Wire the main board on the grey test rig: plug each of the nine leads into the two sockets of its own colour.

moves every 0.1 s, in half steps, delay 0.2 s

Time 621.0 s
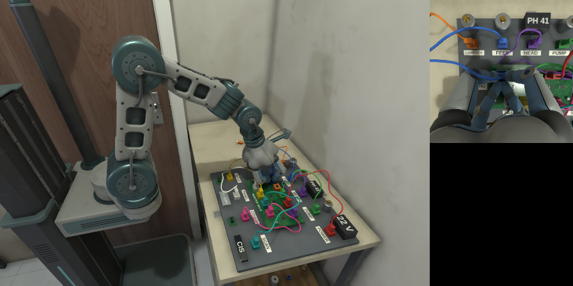C534 R542627388534594507449524417008t500482656i520500657m500509653r491500653e463526364

R497516497
R497518497
R496520499
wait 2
R495520496499506504500t500526484i461500472m500470476r530500476
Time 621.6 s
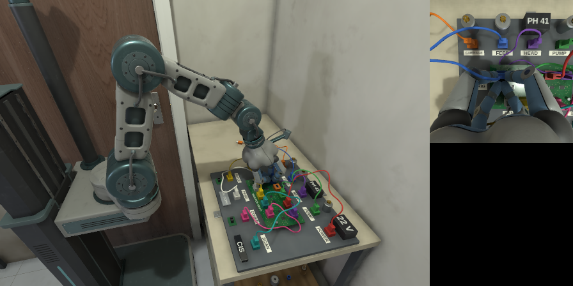C534 R542627388534594507449525417008t500482656i520500657m500509653r491500653e464526364

R495520496499512504500t500527482i459500469m500468473r532500473
R497522497499514504500i458500468
R497522497500512506500t500527483
R497522497500504506500
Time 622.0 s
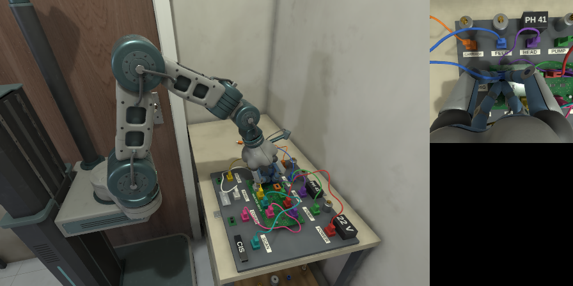C534 R542628388535593505444525421006t500483655i520500657m500508653r492500653e464526365

R495522496498494506500
R495522495498484506500
R493522494498480506500
R493522496500480506500
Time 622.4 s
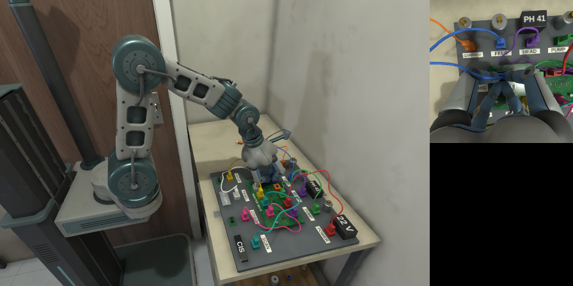C534 R542628388535593506448525418006t500483655i520500656m500508653r492500653e464526365

R493522496500484506500
R492522498500492506500
R494522498498502506500
R494522500498510506500
